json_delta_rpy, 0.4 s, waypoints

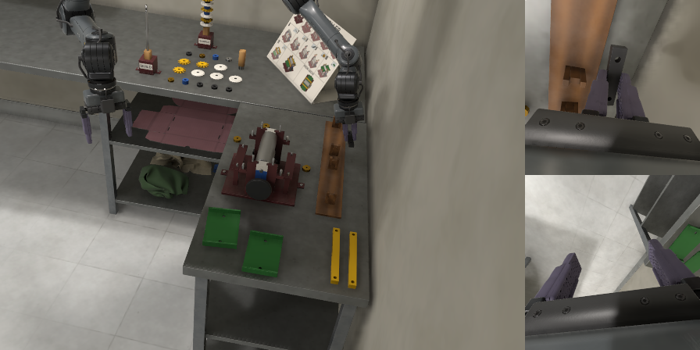R 283 -321 252, 17 -3 -98, 21 98 0, 94. L 463 465 82, 16 19 -97, 62 75 24, 17. Base. Camera 1395 -779 1084, -57 53 -62, 61 78 10

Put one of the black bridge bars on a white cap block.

{"right": {"position": {"x": -0.2, "y": -0.5, "z": 0.1}, "rotation": {"roll": -0.1, "pitch": 0.0, "yaw": 0.0}}, "left": {"position": {"x": -55.4, "y": -52.2, "z": 5.7}, "rotation": {"roll": 0.0, "pitch": 0.0, "yaw": 0.6}, "grip": 0.00}, "base": {"forward": -0.1, "left": 0.1, "turn_left": 0.0}}
